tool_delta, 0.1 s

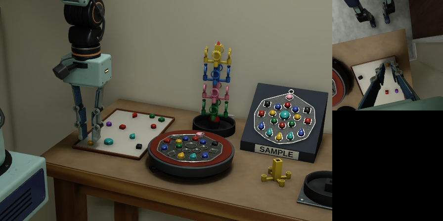R -169 534 1170, 0 100 -1, -95 0 32, 21. Base. Camera 575, 1 38 93, 100 -2 0

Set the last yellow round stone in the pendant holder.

R500500505500500500500 B500500500
